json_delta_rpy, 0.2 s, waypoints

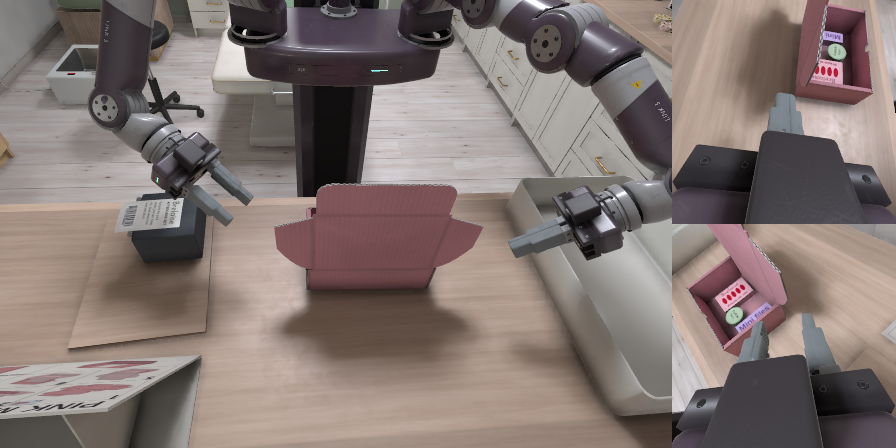R 503 -211 1002, 46 72 -51, 82 -56 -6, 40. L 595 233 991, 0 -82 -58, -100 3 -5, 0. Base. Camera 927 -103 1446, -65 9 -76, 8 100 5

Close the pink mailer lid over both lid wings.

{"right": {"position": {"x": 24.3, "y": 19.0, "z": 1.4}, "rotation": {"roll": -3.2, "pitch": -1.5, "yaw": 16.6}}, "left": {"position": {"x": -4.8, "y": -14.4, "z": -1.3}, "rotation": {"roll": 0.0, "pitch": 0.9, "yaw": -0.5}}}
